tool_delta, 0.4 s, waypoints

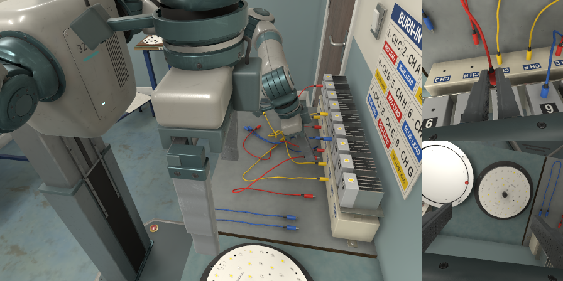R -13 247 214, 0 100 0, 21 0 98, 128. L 244 567 607, 41 91 -10, 23 0 97, 11. Base. Camera 720, -6 62 78, 100 9 0

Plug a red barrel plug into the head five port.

R500500500500500500500 L499621479499500499489 B500500500
